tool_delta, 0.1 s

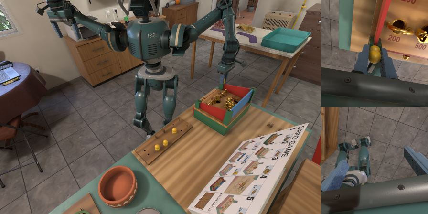R -500 267 876, 0 100 0, -95 0 30, 110. L 340 565 813, 0 100 -1, -74 0 -67, 21. Base. Camera 712, -4 68 73, 100 7 0

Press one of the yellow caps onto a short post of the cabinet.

R500500501 L501499498501501500515 B500500500
